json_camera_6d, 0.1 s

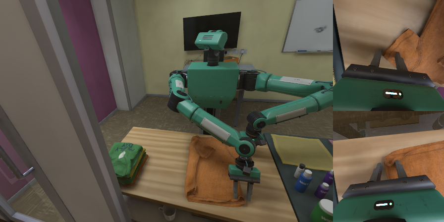R 313 354 649, -4 100 6, -98 -5 19, 40. L 444 227 865, 1 88 48, -98 -8 18, 40. Base. Camera 1458, -7 -88 -48
{"right": {"position": [0.313, 0.354, 0.649], "rotation": [-0.197, 0.049, -0.979, -0.980, -0.053, 0.194], "gripper": 0.040}, "left": {"position": [0.444, 0.227, 0.865], "rotation": [-0.193, 0.476, -0.858, -0.981, -0.082, 0.176], "gripper": 0.040}, "base": [0.000, 0.000, 0.000]}

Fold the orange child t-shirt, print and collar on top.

{"right": {"position": [0.313, 0.356, 0.650], "rotation": [-0.195, 0.050, -0.980, -0.980, -0.052, 0.192], "gripper": 0.040}, "left": {"position": [0.444, 0.230, 0.867], "rotation": [-0.194, 0.476, -0.858, -0.981, -0.082, 0.176], "gripper": 0.040}, "base": [0.000, 0.000, 0.000]}
